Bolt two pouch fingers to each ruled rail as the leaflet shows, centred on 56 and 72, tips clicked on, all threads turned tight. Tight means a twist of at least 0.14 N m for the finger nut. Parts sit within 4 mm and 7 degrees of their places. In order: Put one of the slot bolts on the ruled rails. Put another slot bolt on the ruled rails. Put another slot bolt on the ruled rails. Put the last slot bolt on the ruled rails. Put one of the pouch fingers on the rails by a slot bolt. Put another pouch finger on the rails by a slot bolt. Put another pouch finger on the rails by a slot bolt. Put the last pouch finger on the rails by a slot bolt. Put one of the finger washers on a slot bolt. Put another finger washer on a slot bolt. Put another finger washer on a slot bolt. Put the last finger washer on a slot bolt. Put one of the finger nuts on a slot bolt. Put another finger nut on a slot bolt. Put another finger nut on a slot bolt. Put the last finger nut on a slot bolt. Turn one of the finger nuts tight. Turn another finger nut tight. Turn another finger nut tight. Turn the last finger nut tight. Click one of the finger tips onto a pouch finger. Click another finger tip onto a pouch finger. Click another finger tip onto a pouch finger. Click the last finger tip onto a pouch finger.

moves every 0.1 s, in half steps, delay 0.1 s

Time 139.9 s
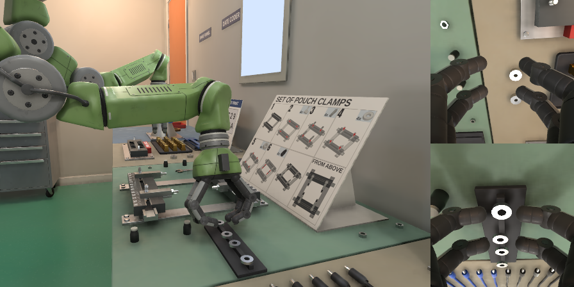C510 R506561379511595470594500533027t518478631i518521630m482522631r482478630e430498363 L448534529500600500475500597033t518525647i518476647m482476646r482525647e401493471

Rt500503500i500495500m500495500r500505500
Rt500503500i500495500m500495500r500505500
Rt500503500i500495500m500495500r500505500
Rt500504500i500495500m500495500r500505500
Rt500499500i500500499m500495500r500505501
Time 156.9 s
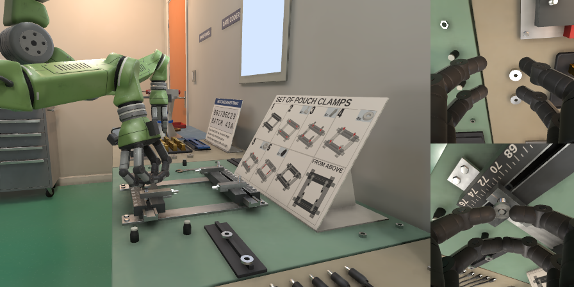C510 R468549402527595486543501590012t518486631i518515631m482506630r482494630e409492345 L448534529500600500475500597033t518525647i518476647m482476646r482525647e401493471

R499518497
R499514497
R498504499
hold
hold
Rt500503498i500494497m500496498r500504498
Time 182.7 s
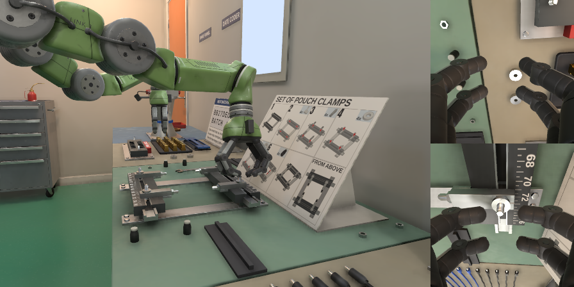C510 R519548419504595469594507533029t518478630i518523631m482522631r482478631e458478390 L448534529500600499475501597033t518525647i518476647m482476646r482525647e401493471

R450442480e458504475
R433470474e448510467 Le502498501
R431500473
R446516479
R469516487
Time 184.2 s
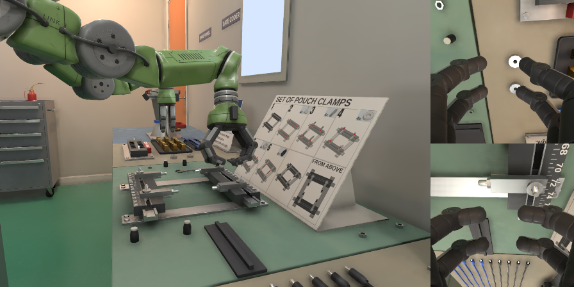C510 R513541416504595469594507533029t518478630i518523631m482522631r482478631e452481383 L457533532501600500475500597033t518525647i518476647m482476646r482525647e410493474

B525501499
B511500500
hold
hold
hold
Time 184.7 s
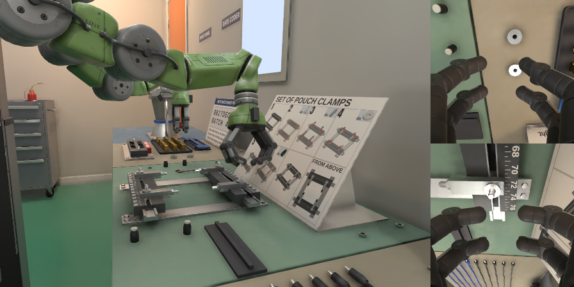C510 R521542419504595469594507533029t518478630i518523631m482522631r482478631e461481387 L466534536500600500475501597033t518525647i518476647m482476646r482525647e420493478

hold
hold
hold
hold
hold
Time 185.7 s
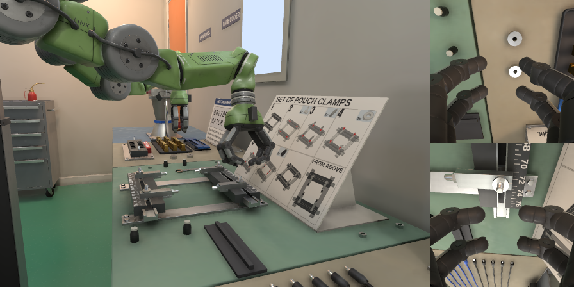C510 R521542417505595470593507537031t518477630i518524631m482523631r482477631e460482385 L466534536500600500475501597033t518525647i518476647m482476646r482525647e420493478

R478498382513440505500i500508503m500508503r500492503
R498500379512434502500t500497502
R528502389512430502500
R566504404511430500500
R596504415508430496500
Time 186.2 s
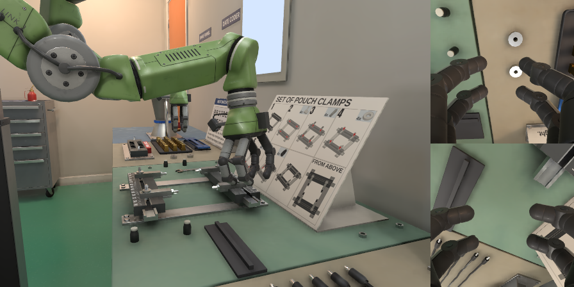C510 R520542390513598487561503579053t518465634i518535634m482534634r482466634e443490366 L466534535500600500475500597033t518525647i518476647m482476646r482525647e420493478

R616502424506432494500
R622500431505434491500
R623498435505434487500
R621500441505434485500
R616506458504434482500
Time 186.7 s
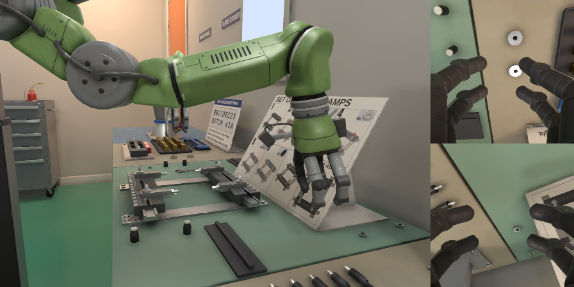C510 R552543369521598506498494600053t518465634i518535634m482534634r482466634e460493364 L467534535500600500475500597033t518525647i518476647m482476646r482525647e420493478

R613516480503434480500
R600530510502436477500
R586538532500442477500
R561536543501456479500
R537526539501470485500
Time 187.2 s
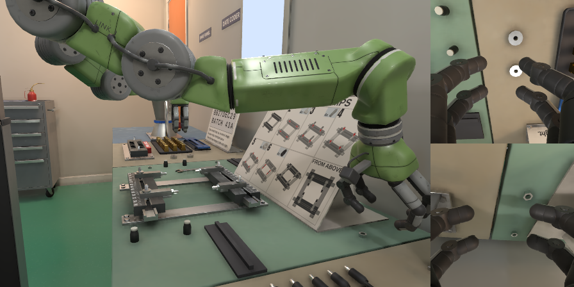C510 R576550368528593522448496586054t518465634i518535634m482534634r482466634e481489360 L467534535500600500475500597033t518525647i518476647m482476646r482525647e420493478

R515514524499484491500
R504504512499494496500
hold
hold
hold
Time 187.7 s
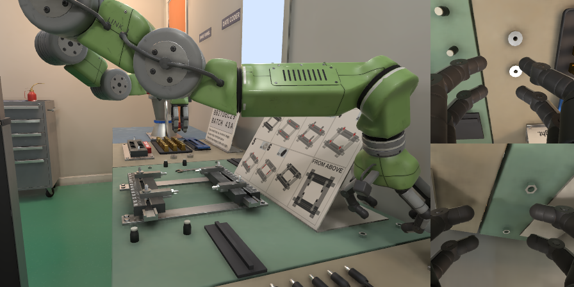C510 R582554374531591526437500577054t518465634i518535634m482534634r482466634e485489360 L466534535500600500475500597033t518525647i518476647m482476646r482525647e420493478

hold
hold
R497496501
R497496503
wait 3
R502516501
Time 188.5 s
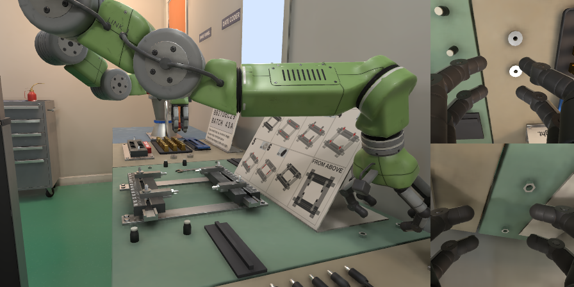C510 R582553374531591526437500577054t518465634i518535634m482534634r482466634e485489361 L466534535500600500475500597033t518525647i518476647m482476646r482525647e420493478

R504532501
R503534503
R501528503
R500522500
R496518499
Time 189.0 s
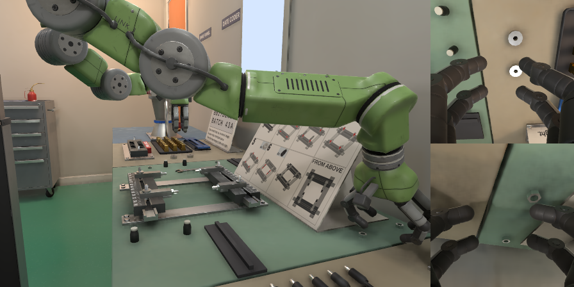C510 R583560375531591526437500577054t518465634i518535634m482534634r482466634e487489361 L467534535500600500475500597033t518525647i518476647m482476646r482525647e420493478

hold
R498500499
hold
hold
R487502493
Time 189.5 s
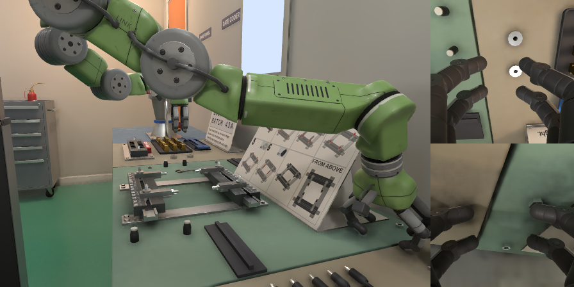C510 R583562375531591526437500577054t518465634i518535634m482534634r482466634e487489361 L466534535500600500475500597033t518525647i518476647m482476646r482525647e420493478

R475502487500498500500
R464502481500496500500
R462502480500494500500
R462502482500494500500i500501501
R462502482500494500500
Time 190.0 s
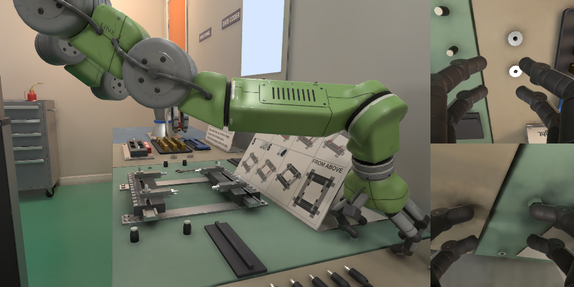C510 R576562371530591527434499575053t518465634i518535634m482534634r482466634e482492360 L466534535500600500475500597033t518525647i518476647m482476646r482525647e420493478

R459502483498494499500
R459502485498494499500
R460502488500494500500
R458502492500494500500i500501501
R457502495500494500500
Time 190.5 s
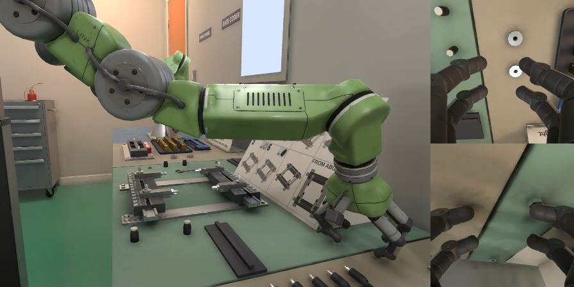C510 R566562368529591528431500572053t518465634i518535634m482534634r482466634e473496359 L466534535500600500475500597033t518525647i518476647m482476646r482525647e420493478

R458502500500494500500
R458502504500494500500i500501501
R458502511
R461502514500496500500
R464504513500496500500
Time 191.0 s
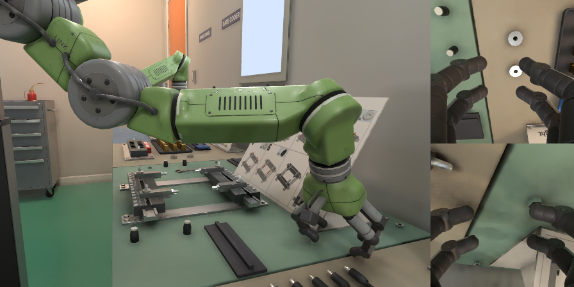C510 R557562369528591529428500569053t518465634i518534635m482534634r482466634e463499359 L466534535500600500475500597033t518525647i518476647m482476646r482525647e420493478

R471504511
R478500507500498500500
R488488504
R496474501i500502501
R500476500i500501500
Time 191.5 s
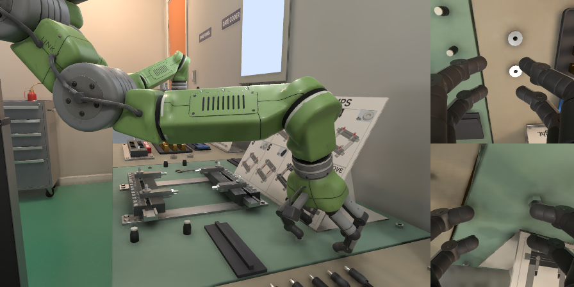C510 R551561371527591530427500568054t518465634i518535635m482534634r482466634e457500360 L466534535500600500475500597033t518525647i518476647m482476646r482525647e420493478

Ri500500499
Ri500499499
hold
hold
R498494499501518509500t500505496i500494496m500495496r500505496e508502501
R498490499502536518500t500511496i500489496m500489496r500511496
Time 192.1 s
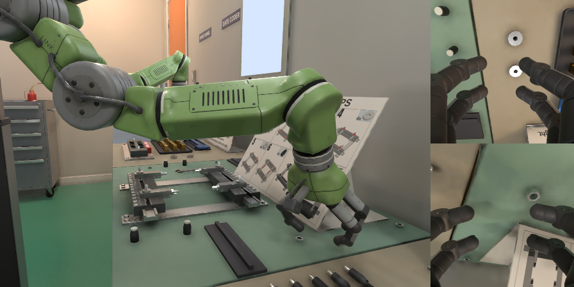C510 R551559371527592530427499569053t518465634i518535634m482534634r482466634e457500360 L466534535500600500475500597033t518525647i518476647m482476646r482525647e420493478

R498486499504552525500t500511497i500488497m500489497r500511497
R497484497503564529500i500494499m500494499r500506499
R495486496500570530500t500503500i500495500m500495500r500505500
R494488498500572530500t500502500i500499500m500499500r500501500
R490492499499574527500t500504499i500497499m500497499r500503499
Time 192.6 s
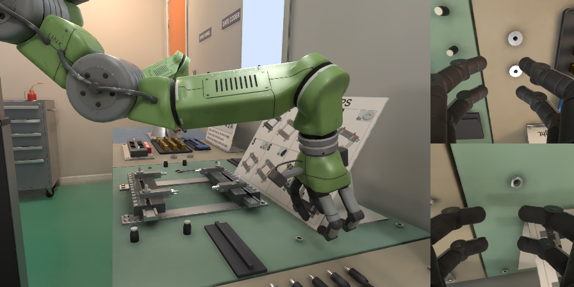C510 R550556371519596520468487594030t518477631i518523631m482523631r482477631e461497361 L466534535500600500475500597033t518525647i518476647m482476646r482525647e420493478

R487496500498574525500t500499500i500498500m500498500r500502500
R485504499495576521500i500499500m500499500r500501500
R485508501493576519500t500500499i500496499m500496499r500504499
R484514498491574518500t500502500i500498500m500498500r500502500
R484514498492568516500i500498499m500498499r500502499
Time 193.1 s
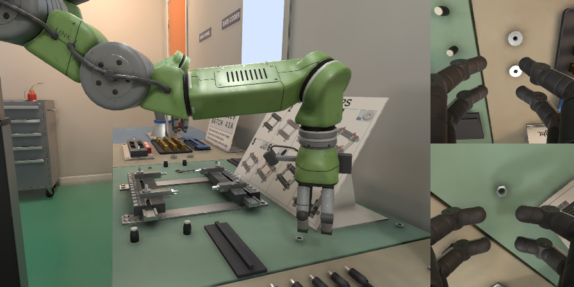C510 R547556370507600507543491590025t518478630i518520630m482520630r482480630e465493363 L466534535500600500475500597033t518525647i518476647m482476646r482525647e420493478

R485512499492556512500t500503499i500495498m500496498r500505498
R489508500494540506500t500500501i500499500m500499500r500501500
R494504500497522503500t500502499i500497499m500497499r500503499
Rt500500501i500503502m500502502r500497502
hold
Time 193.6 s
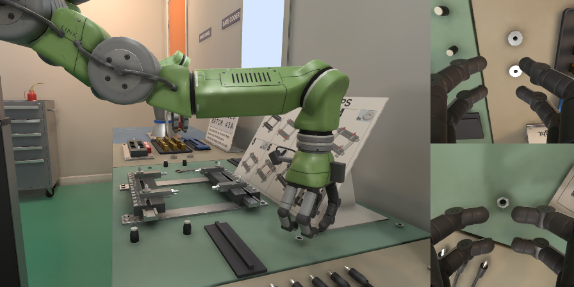C510 R544559370500600500573500568020t518481630i518516629m482517629r482484629e467491365 L466534535500600500475500597033t518525647i518476647m482476646r482525647e420493478

hold
Ri500501500
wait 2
R500516500
R500534500
R498538499
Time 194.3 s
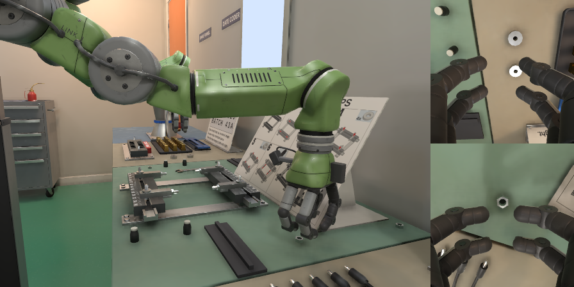C510 R544560370500600500573500568022t518481631i518519630m482519631r482481631e467491365 L466534535500600500475500597033t518525647i518476647m482476646r482525647e420493478

R497532501
R498518499
hold
hold
Rt500503500i500497500m500497500r500503500
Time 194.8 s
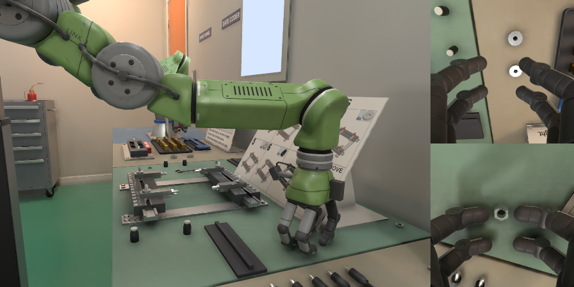C510 R545567370500600500573500568022t518481631i518519630m482519631r482481631e468493365 L466534535500600500475500597033t518525647i518476647m482476646r482525647e420493478

Rt500505500i500495500m500495500r500505500
Rt500505500
Rt500504500i500495500m500495500r500505500
Rt500503500i500495500m500495500r500505500
Ri500495500m500495500r500505500
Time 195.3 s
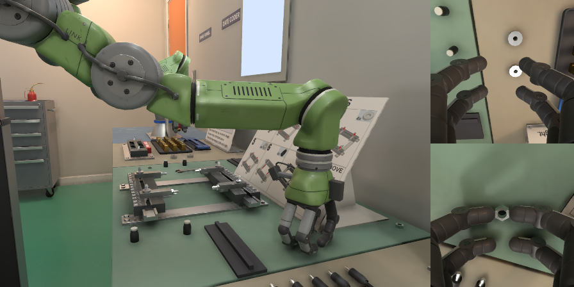C510 R544567370500600500573500568012t518486630i518514630m482514630r482486630e468493365 L466534535500600500475500597033t518525647i518476647m482476646r482525647e420493478

Rt500498500i500501500m500495500r500505500
Rm500495500r500505500
Rm500495500r500505500
Rt500501500i500499500m500499500r500501500
Rt500504499i500495498m500497498r500503498
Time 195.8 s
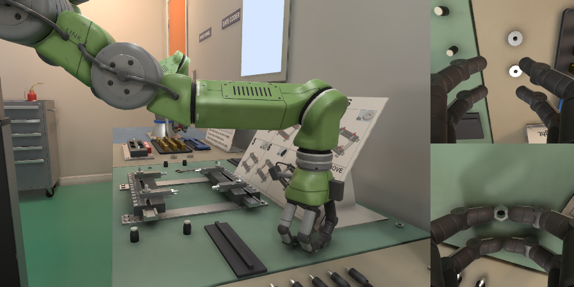C510 R544567370500600500573500568012t518485630i518514630m482507631r482493631e468493365 L466534535500600500475500597033t518525647i518476647m482476646r482525647e420493478

Rt500505498i500493497m500496497r500504497
Rm500495497
Rr500504498
Ri500495498
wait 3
R498494499
R498476499500498500500
R498452506
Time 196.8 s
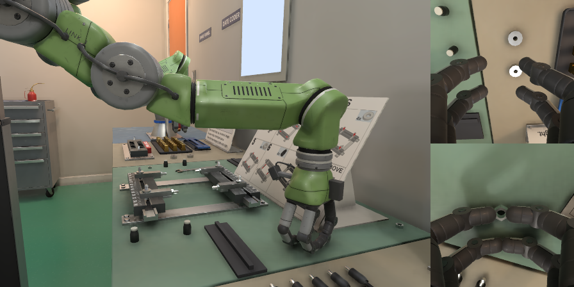C510 R544566370500600500573500568008t518487630i518512630m482506630r482493630e468493365 L466534535500600500475500597033t518525647i518476647m482476646r482525647e420493478

R489428532500492500500
R474416563500484500500e481486517
R462428590500476500500e477490524
R454450607502474501500
R451472616501476503500
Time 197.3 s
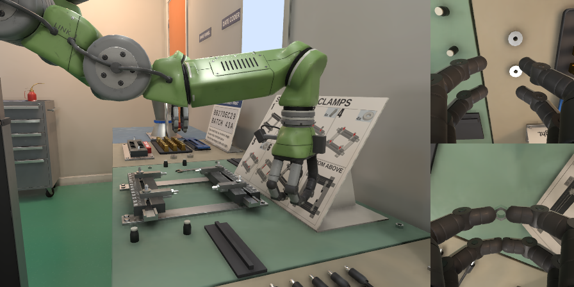C510 R539549385501600500563500577008t518487630i518511630m482506630r482493630e463490368 L466534535500600500475500597033t518525647i518476647m482476646r482525647e420493478

R450488618499476502500
R451496614501476503500
R454500607502478501500
R464500585502484501500
R473500558502490501500
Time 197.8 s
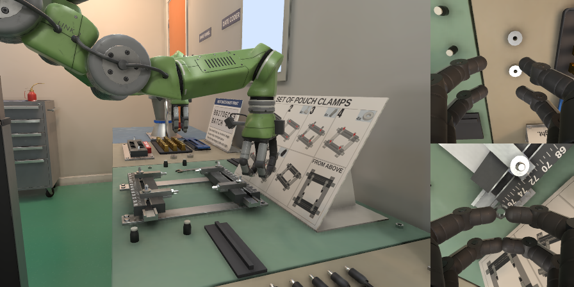C510 R527546414501600499546500589008t518487630i518511630m482506630r482493630e459488376 L466534535500600500475500597033t518525647i518476647m482476646r482525647e420493478

R486498529502494501500
R495498509
hold
hold
hold
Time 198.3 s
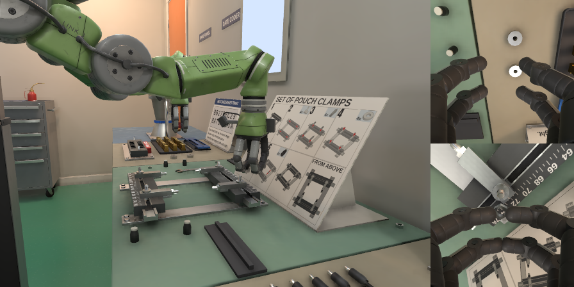C510 R524546420500600500543500590008t518487630i518511630m482506630r482493630e459487378 L466534535500600500475500597033t518525647i518476647m482476646r482525647e420493478

hold
hold
hold
R499500496
hold
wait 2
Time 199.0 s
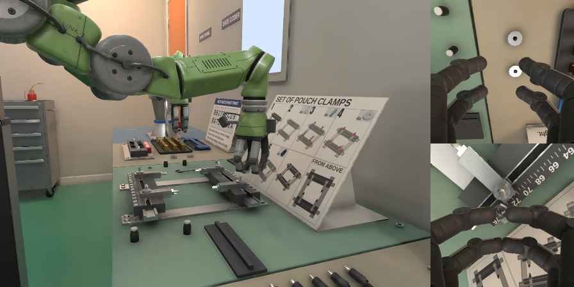C510 R524546419500600500543500590008t518487630i518511630m482506630r482493630e459487378 L466534535500600500475501597033t518525647i518476647m482476646r482525647e420493478

R490504503502500507500
R485510507502500513500
R485510507502500513500
R488506504501500509500
R494502500501500504500
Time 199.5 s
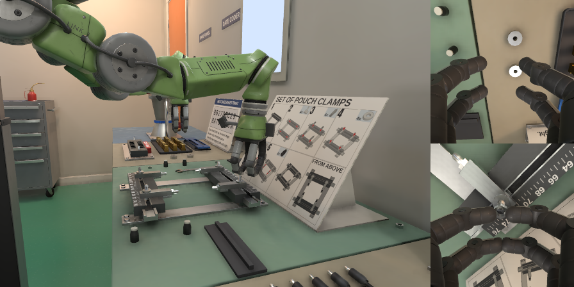C510 R522548421492600501543502590008t518487630i518511630m482506630r482493630e461487379 L466534535500600500475500597033t518525647i518476647m482476646r482525647e420493478

R496500499501500503500
R499504497
R501508496
R501510496
R501508498
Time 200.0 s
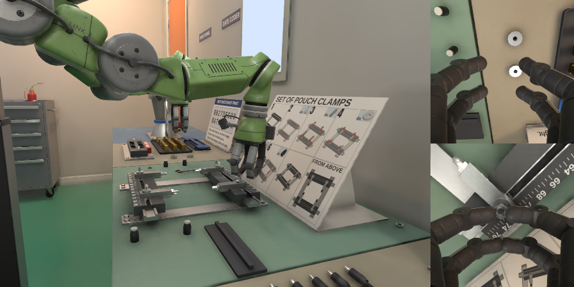C510 R522550421491600501543503590008t518487630i518511630m482506630r482493630e462487379 L466534535500600500475500597033t518525647i518476647m482476646r482525647e420493478

hold
hold
hold
R499502497
R499506497
hold
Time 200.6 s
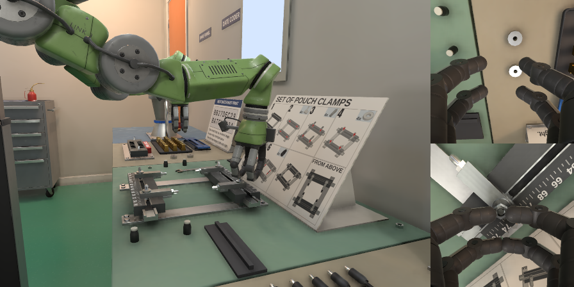C510 R522551421491600501543503590008t518487630i518511630m482506630r482493630e462487379 L466534535500600500475501597033t518525647i518476647m482476646r482525647e420493478

hold
hold
Rt500502499i500497499m500498499r500502499
Rt500500501i500499500m500499500r500501500
Rt500499500i500501500m500501500r500499500
Rt500498500i500502500m500502500r500498500
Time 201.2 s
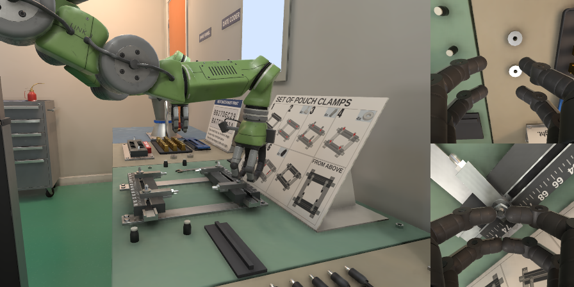C510 R522551421491600501543503590008t518487630i518511630m482506630r482493630e462487379 L466534535500600500475501597033t518525647i518476647m482476646r482525647e420493478

Rt500497500i500503500m500503500r500497500
Rt500494500i500507500m500510500r500491500
Rt500489500i500512500m500515500r500485500
Rt500485501i500516500m500519500r500482500
Rt500485504i500518506m500520504r500481504
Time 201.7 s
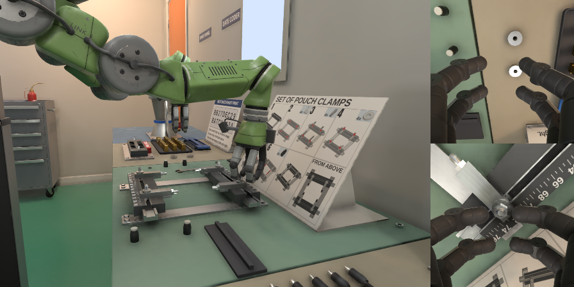C510 R522552421491600501543503590026t518478630i518520630m482518630r482482630e462487379 L466534535500600500475501597033t518525647i518476647m482476646r482525647e420493478

Rt500490504i500512504
hold
Rr500497501
Ri500501500m500501501
hold
R499488497
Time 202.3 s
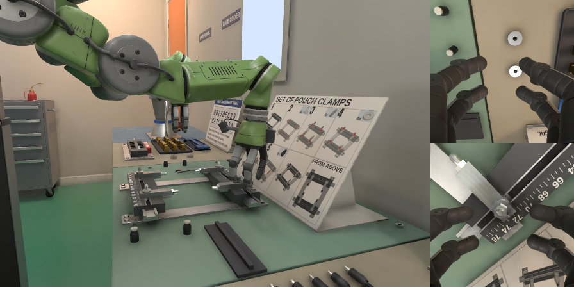C510 R522552421491600501543503590053t518465635i518535634m482535634r482466634e462487379 L466534535500600500475501597033t518525647i518476647m482476646r482525647e420493478

R499470497
R510468478503494492500
R532482439505482480500
R550494405506470472500e468538457 Le502498501
R559498392506464466500
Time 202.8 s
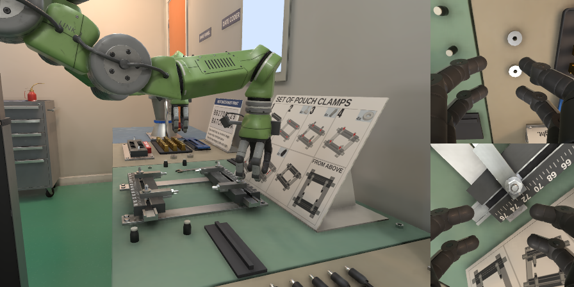C510 R527547413499600503535497594054t518465635i518535634m482535635r482466634e459487376 L466534536500600499475501597033t518525647i518476647m482476646r482525647e420493478

R563498388504464463500
R563496388503462463500
R563496388499462461500
R560494390496464458500
R559492392494466458500
